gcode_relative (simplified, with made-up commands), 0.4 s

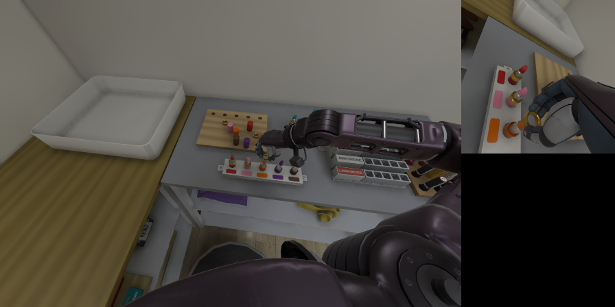R 380 -202 96, 0 0 -100, 79 61 0, 18, tips 12 23 104, 20 54 105, 5 54 105, -8 36 47, -18 35 42. Head -14 54. Camera 121 -21 525, 56 -14 -81, -25 -97 0

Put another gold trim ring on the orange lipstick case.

G91 G1 X-0.1 Y-1.5 Z-21.2 A0.5 B-0.1 C0.0 S3.2
